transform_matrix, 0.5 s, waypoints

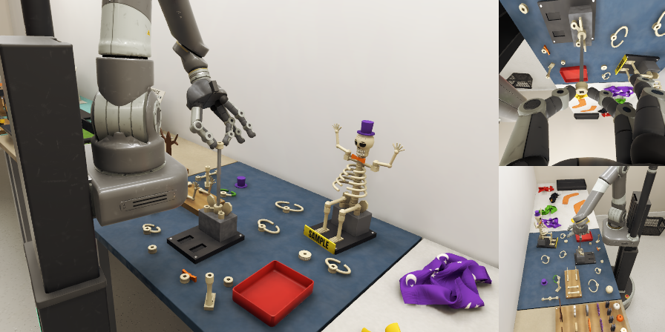R 346 113 317, 5 -53 -85, 100 6 2, 19, tips 0 -23 175, 30 94 177, 0 19 177, -30 93 176. Base. Camera -166 -755 636, 54 76 -37, 82 -57 5
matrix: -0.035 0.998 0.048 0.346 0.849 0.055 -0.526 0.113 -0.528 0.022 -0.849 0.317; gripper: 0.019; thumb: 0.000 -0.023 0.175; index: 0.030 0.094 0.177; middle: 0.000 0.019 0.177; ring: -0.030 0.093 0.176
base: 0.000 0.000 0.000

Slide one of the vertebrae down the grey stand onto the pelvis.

matrix: -0.035 0.998 0.049 0.346 0.849 0.056 -0.525 0.113 -0.527 0.023 -0.850 0.248; gripper: 0.003; thumb: 0.000 -0.015 0.172; index: 0.030 0.095 0.176; middle: 0.000 0.007 0.173; ring: -0.030 0.094 0.176
base: 0.000 0.000 0.001
